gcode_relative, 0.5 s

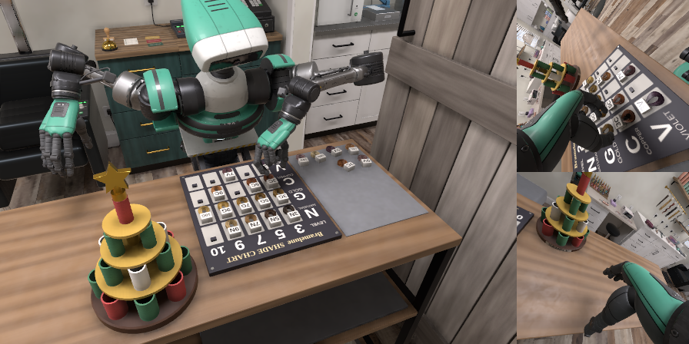R 368 -436 1025, 1 0 -100, 92 -38 1, 96, tips 15 -12 123, 21 106 124, 4 106 125, -13 107 122, -28 104 102. L 462 39 941, 18 9 -98, -5 100 8, 37, tips 15 -21 124, 24 -73 125, 6 -73 125, -10 -40 66, -21 -39 60. Base. Camera 1182 -272 1503, -75 28 -60, 35 94 0

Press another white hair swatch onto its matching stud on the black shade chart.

T2 G91 G1 X-4.5 Y120.7 Z-1.7 A-2.3 B-0.3 C4.7 S37.4
